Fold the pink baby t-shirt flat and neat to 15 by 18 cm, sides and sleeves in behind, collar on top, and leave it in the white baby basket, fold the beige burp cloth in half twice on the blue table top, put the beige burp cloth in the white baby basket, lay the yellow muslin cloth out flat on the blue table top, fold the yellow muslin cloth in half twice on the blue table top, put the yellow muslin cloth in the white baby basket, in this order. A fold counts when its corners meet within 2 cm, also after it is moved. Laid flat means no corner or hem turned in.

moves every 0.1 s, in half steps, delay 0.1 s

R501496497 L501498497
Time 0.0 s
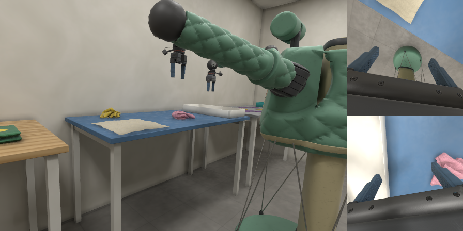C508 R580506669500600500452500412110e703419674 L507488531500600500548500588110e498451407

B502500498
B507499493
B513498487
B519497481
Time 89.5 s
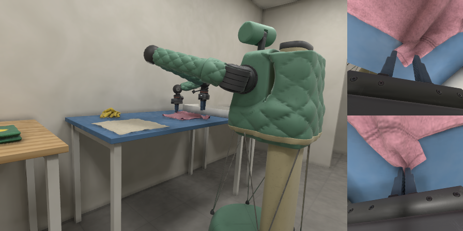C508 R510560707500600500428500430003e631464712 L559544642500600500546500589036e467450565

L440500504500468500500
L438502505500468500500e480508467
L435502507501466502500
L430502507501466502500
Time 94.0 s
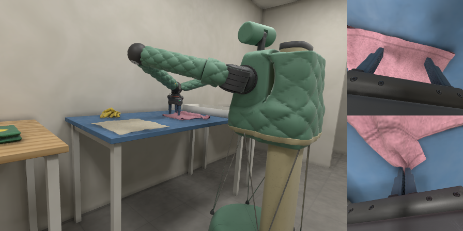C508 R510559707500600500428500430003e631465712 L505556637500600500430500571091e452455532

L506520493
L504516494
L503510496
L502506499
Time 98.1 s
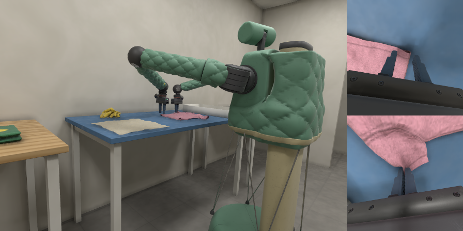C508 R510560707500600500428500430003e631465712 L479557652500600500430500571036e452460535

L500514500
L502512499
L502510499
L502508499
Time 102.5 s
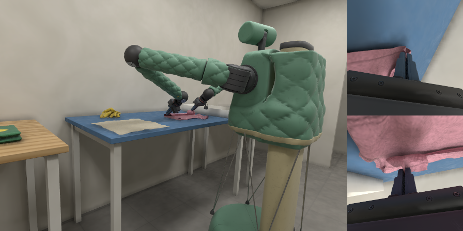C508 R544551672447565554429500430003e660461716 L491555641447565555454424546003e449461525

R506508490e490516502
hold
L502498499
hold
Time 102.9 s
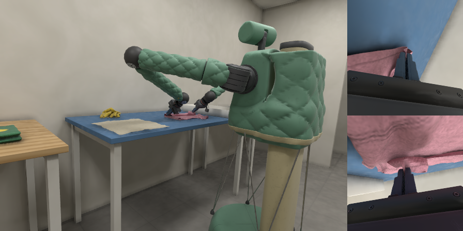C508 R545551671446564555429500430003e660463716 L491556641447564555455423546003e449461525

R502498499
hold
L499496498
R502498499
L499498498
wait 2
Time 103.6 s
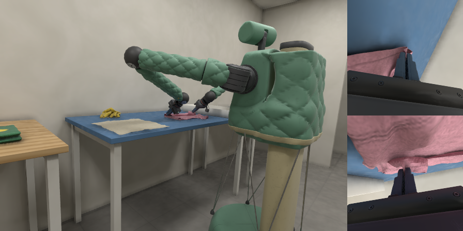C508 R545552671446564555429500430003e660463716 L490556641447564555455423546003e449462525

hold
R494488505501500502500
R486478513504500503500 L501496497
R476466525506500504500e496486497
R466456532508500507500e499482498 L503494496
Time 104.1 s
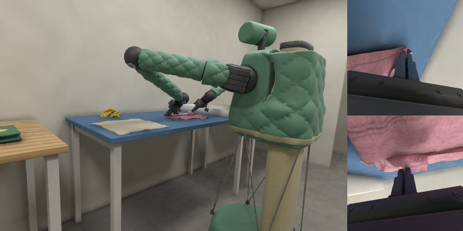C508 R543549673446563556429500430003e661461716 L490556641447564555455423546003e449461525

R464452535509500509500e498484496 L505494496
R465452534509500509500e496488495
R474462525508500507500e495494498 L502496495
R484474517508500507500e494500501 L504496494
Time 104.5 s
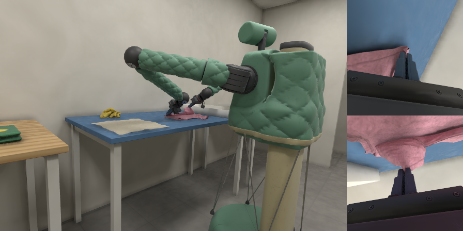C508 R535539681442556559429500430003e661457715 L491555640447564555455423546003e449461524

R495490504505500506500 L506496493
R504502494504500505500 L506498495
R512510488504500505500 L507500492
R516514483504500505500 L507500492
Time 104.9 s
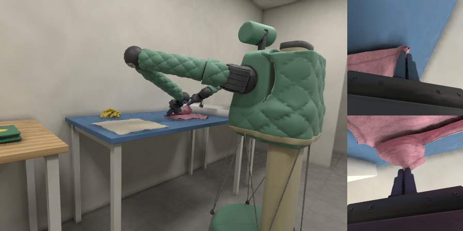C508 R534538682440551561429500430003e661459716 L492555639447564555455423546003e449461524

R517518481504500505500 L507500492
R516518482504500503500e488520503 L507500492
R513514485504500503500e487514502 L507500492
R510508489 L504500494
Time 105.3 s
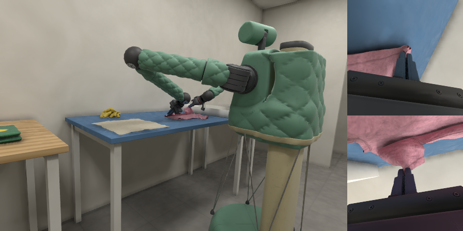C508 R538543678438547563429500430003e660463716 L494556638447564555455423546003e449462524

hold
L501498497
R501498497
hold
hold
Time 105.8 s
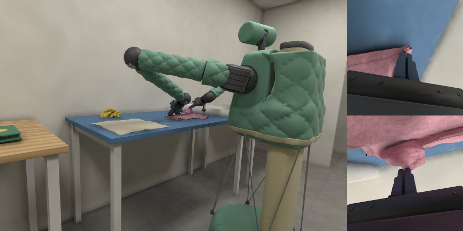C508 R539544678438547563429500430003e659464716 L494556637447564555455423546003e449462524

hold
R503498496500500500510 L500496500500500500510
R504498494500500500517 L498494501500500500513
R507500492 L498490501
R508502489500500500509 L498490501500500500514
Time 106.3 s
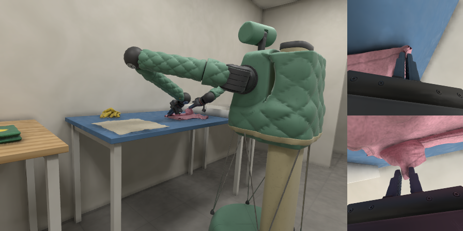C508 R539544677438547563429500430020e660464716 L493555638447564555455423546016e449462524

R510500489496500497500 L500490500
R512498488495500494500 L501492497
R516496483491500491500e501486497 L504488494
R518492478487500486503 L507484492
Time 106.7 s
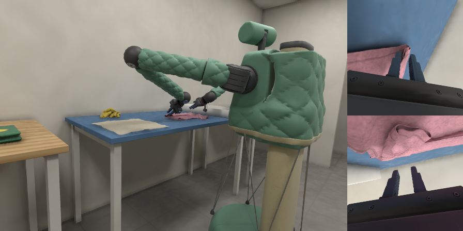C508 R543544674441554560429500430029e661463716 L494553637447564555455423546018e449461523

R523488474482500482500 L512480488
R526486472479500479500 L516478483e501490497
R526484472477500480500 L518478482e501488497
R525488473479500479500 L516482483500500500503e502494499
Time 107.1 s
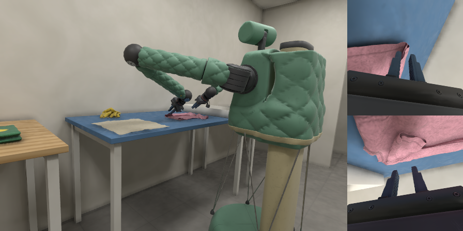C508 R547542669449569552429500430029e665456715 L496550635447564555455423546018e449458522

R523494474481500478500 L516488482499500498500e501496497
R519496475482498480503 L517492481496500495506
R520498477484496481500 L519494480491500491500
R520498477486492480500e499480494 L521494479487500486500
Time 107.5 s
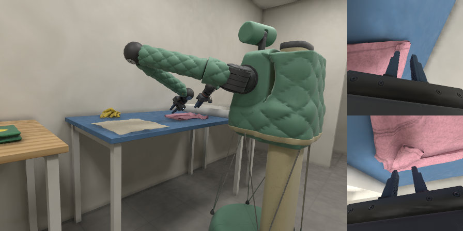C508 R553542663461583539430502428032e666452714 L501548630450570552451428549024e449456521

R519496475487490477500 L522492476483500484500
R517496474487488477500 L523492474481500483505
R517498476487486477500 L521494474479500479500
R517498476488484479500 L519496475478500477500e504484489
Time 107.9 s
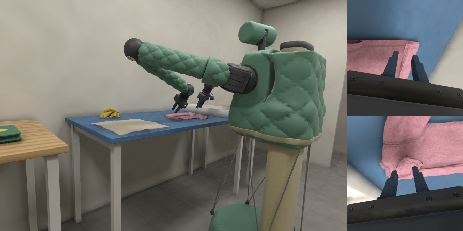C508 R556542658473592528438505421032e666447712 L505547625461583541442444559029e450452517

R516498477489484481500 L522496476476500478500e504482494
R515498480491482482500 L522494476476500478504e506486499
R514498482493482486500 L521496479479500479500
R513496481494482487500 L517494481482500482500
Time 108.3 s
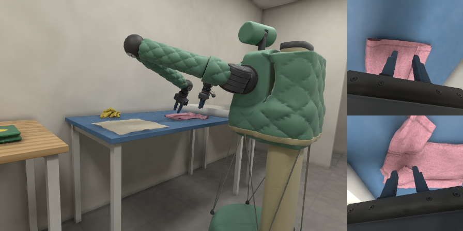C508 R559542654481596518450507413032e666445712 L510547621475593526434464566033e451448515

R514498482497482488500 L516496482484500485500
R514500482498480490500e490496498 L513498485488500488500
R514502482498478490500 L510498489491500491500
R512502483498474490500 L510498489492500493500
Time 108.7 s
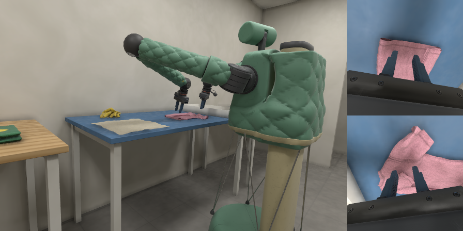C508 R562542651486598514463508407032e665444711 L512547618483597518432475569033e451448514

R512502483498470490500 L510500489492500493500
R514504482498470490500 L510500489494500492500
R514506482498468492500 L510500489495500494500
R512506483498466492500e492504502 L508502489493500494500e498502510
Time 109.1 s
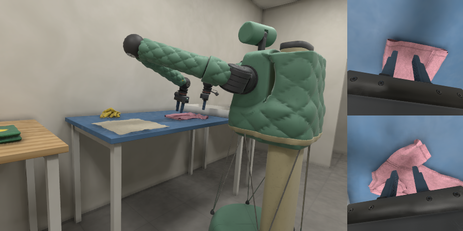C508 R565543647490599510487509401032e665445712 L514547616488598513431482570033e450449514

R513508485498464492500e490504502 L508502489493500494500
R513508485498464492500e490508502 L508502489495500494500
R512510483497464493500e490510502 L508504489495500494500
R512508483497464493500 L509504491495500494500
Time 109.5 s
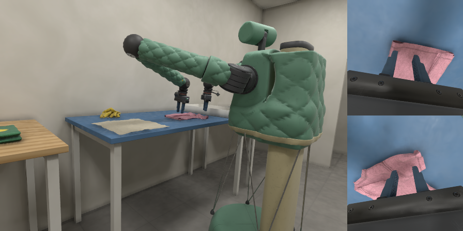C508 R567546644495600505519506402032e664445712 L516548614493599508430490571033e450449514

R513508485497464495500 L507504492496500495500
R512508488498466496500 L507504492494500496500
R510508489498466496500 L507504492494500496500
R509508487497468495500 L507504492496500495500
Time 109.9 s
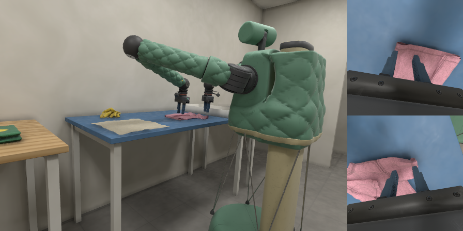C508 R569548642496600503541504409032e663447712 L517550613496600504430494571033e450450515

R509508487497470495500e487506502 L506504493
R508506489498472496500e489504501 L504502494498500496500
R506506490499474498500 L504502494496500497500
R506506490499478498500 L504502494496500497500
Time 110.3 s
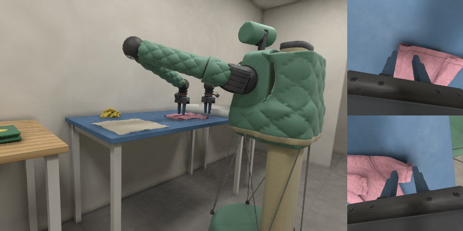C508 R571550640499600501560501420032e662447713 L518551611499600502430498571033e450451515

R506504493499482498500 L505502496
R505502496499486498500 L503500496499500498500
R505500496500490500500 L503498496
R503500496500494500500
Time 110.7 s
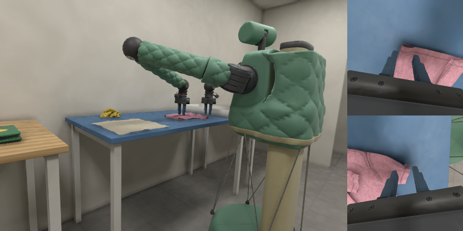C508 R572551639500600500569500428032e661449713 L518552611500600501430500571033e449452515

hold
L502498499
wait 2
R499502498500500500503 L501502497
R496506497 L501508497
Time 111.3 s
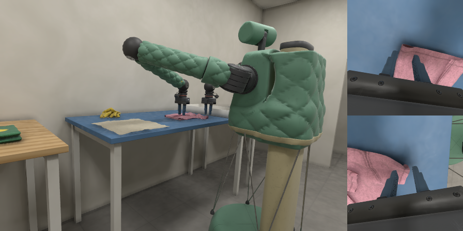C508 R572552639500600500570500428032e661449713 L518552611500600501430500571033e449452515

R494512496 L498514496
R493516494 L498518496498500501500
R494518496 L501520497
R496516497e487512504 L501518497
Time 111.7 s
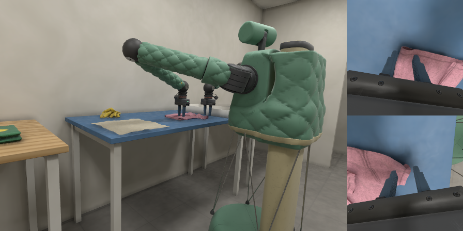C508 R570556638500600500570500428035e657451713 L518556611500600500430500571033e449455516

R498514496e488508503 L501514497
R501514497e490512502 L501512497e499508512
R501514497e493514503 L501514497e499508512
R499514498e491514504 L502512499
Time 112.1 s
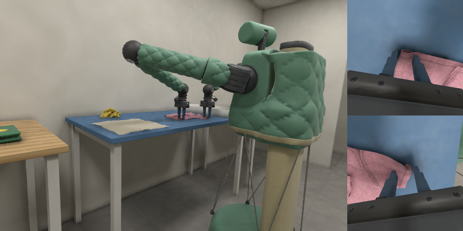C508 R570559638500600500570500428035e656453714 L518559610500600500430500571033e449456517

R500510500e493512503 L502508499
R502506499498500501495e499508503 L502504499500500500495
R500502500e498506501 L500500500
R497500504500500500489e496508502 L499500503500500500490
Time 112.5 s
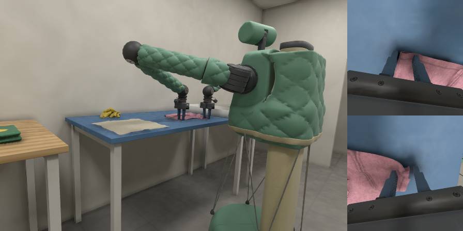C508 R570561638500600499570500428033e655453714 L518561610500600500430500571028e449456518

R495500504 L497500504
R495500504500500500494 L495500504500500500494
R497500504 L495500504
R496500502500500500494 L497498504500500500494
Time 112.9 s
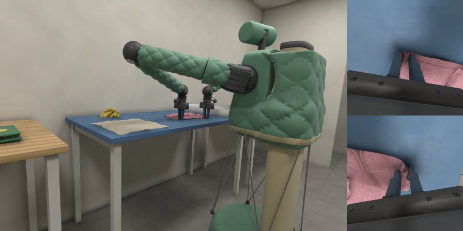C508 R569561639500600499570500428018e655454714 L517561612500600500430500571017e449456518

R495500503 L495500504
R497500504500500500496 L495500504500500500497
R497500504 L496500502
R497500504500500500495 L496500502500500500495
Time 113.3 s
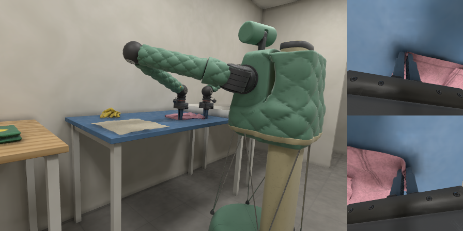C508 R567561640500600499570500428007e655454714 L516561613500600500430500571006e449457519

R497500504 L496500502
R498500501 L498500501
hold
hold
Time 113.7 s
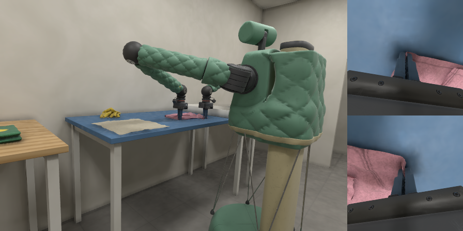C508 R567561641500600499570500428003e655454714 L515561613500600500430500571003e449457519

hold
R498492501499500498500 L502496499499500498500
R497480504496500495500 L502492499496500495500
R494468505493500494500 L500488500495500494500
R493458508491500491500 L500482500491500491500
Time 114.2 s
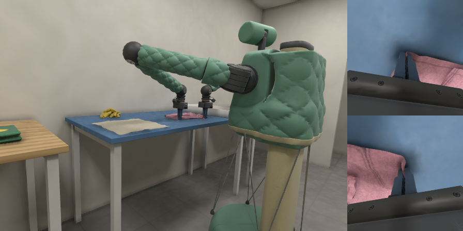C508 R566559642502600497570497428003e657453714 L515560613502600497430503572003e449457518

R491454509490498489500e501488497 L499480498489500490500
R490458511488500488500e498488496 L500482500489500490500
R485462514487500486500 L497482504487500486500
R480464518487500486500 L497484504486500485500
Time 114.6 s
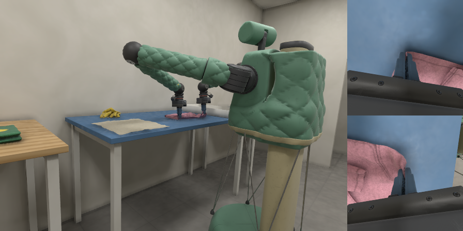C508 R563549645512599488569483430003e657449713 L515556614512599488431517571003e449457519

R476466525484500485500 L495486504483500484500
R474468528482500482500 L495486504481500483500e500516524
R470476530482500482500 L494488507482500482500e501518526
R470484530481500483500 L493492508482500482500e500518524
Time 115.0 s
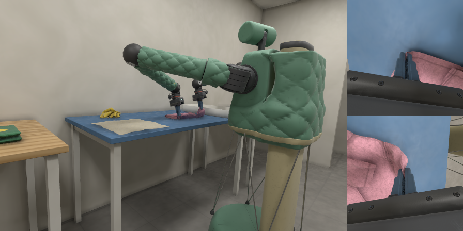C508 R558543650523595477566468432003e653451713 L514554615523594476434533568003e449460522

R468492531481500483500 L490494507481500483500e500526529
R467500533482500482500 L491496509482500484500e500532533
R465506534482500482500 L490498511482500482500e502532537
R466508536483500484500 L487500510482500482500
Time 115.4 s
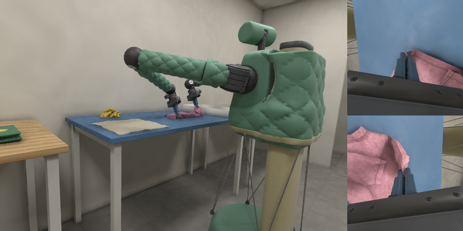C508 R550542658535586464560449438003e645456713 L511554617535586464440550562003e449464527

R467510533483500484500 L487498510483500484500
R470510530484500485500e442536494 L490498511484500485500
R474516525487500486500 L490500511484500485500
R478522524487500486500 L489502510484500485500
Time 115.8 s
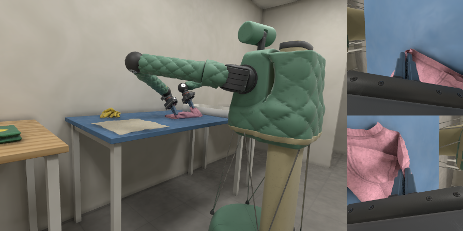C508 R543545665545576453554435446003e636462713 L508554620545576454447565554003e449469532

R477528522487500486500 L488504512487500486500
R481528520488500488500 L488508512488500488500
R486524513491500491500e456534492 L493506508491500491500
R491518509495500494500 L495502504493500494500
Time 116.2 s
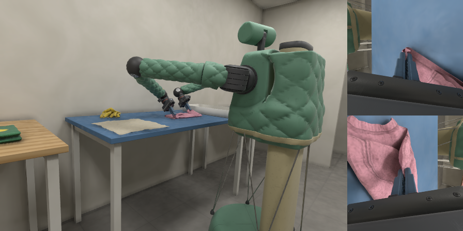C508 R538551670552566446547425453003e628470712 L505556623553566446454575547003e450475537

hold
R502498499
L502498499
hold
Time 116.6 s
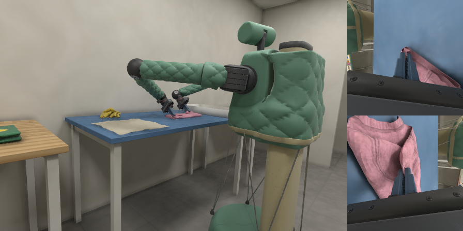C508 R537553671553565445545424454003e627471711 L505556624554564445455577546003e450475538

hold
hold
hold
hold
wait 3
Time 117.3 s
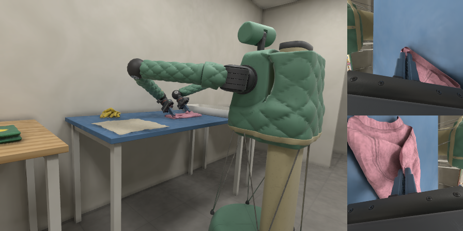C508 R537553671553565445545424454003e626471711 L505556624554564445455577546003e450475538

R501498497499500498500
hold
R500500500 L505496496
R497504504500500500510 L507496492e503502512
R498502501500500500506 L509496491
